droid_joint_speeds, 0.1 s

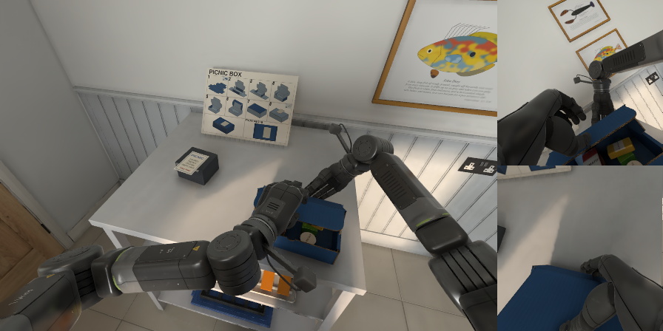R joints 56 22 -41 59 69 -83 58, 575 -116 966, -38 73 -57, 70 -18 -69, 96, tips 15 -9 123, 21 106 124, 4 107 125, -13 107 122, -28 104 102. L joints 46 23 -73 127 -15 -68 70, 424 -70 1076, 56 -38 -74, -69 28 -67, 22, tips 15 -28 124, 21 -65 125, 4 -66 125, -13 -66 122, -28 -68 109. Torso joints 389. Base. Head 6 41. Camera 77 8 1490, 76 7 -65, 10 -100 0

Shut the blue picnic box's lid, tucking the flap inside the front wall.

[-0.04, 0.03, -0.01, 0.10, -0.04, 0.04, 0.03, 0.00, 0.000, 0.000, 0.000, 0.000, 0.000, 0.000, 0.000, 0.000, 0.000, 0.000, 0.000, 0.000, 0.000, 0.000, 0.000, -0.11, 0.02, -0.05, -0.03, -0.14, 0.07, 0.05, 0.77, 0.000, 0.000, 0.000, 0.001, -0.015, 0.000, 0.000, 0.000, 0.000, 0.000, 0.000, 0.000, 0.000, 0.000, 0.000, 0.000, 0.000, 0.000, 0.00, 0.00, 0.00]
